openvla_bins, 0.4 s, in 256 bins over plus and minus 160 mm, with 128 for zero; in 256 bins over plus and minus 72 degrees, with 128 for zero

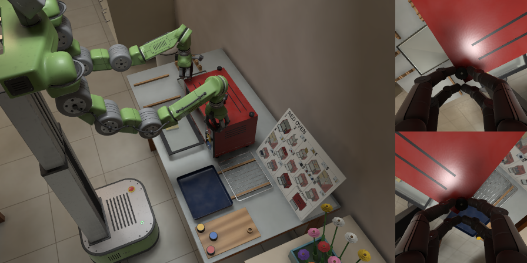R 85 -21 1551, 5 63 77, 86 36 -35, 19, tips 19 -16 146, 18 19 147, -18 7 143, -18 -6 142. L -56 -285 1778, 5 64 77, -16 77 -62, 18, tips 20 17 146, 18 -17 146, -18 -7 144, -18 8 144. Base. Camera 1442, -5 -64 -77

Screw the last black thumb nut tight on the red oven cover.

128 126 128 128 128 128 7 128 125 129 128 133 131 128 129 129 128 127 129 130 127 127 128 128 128 5 129 129 129 128 126 128 128 129 127 128 127 127 128 128 128
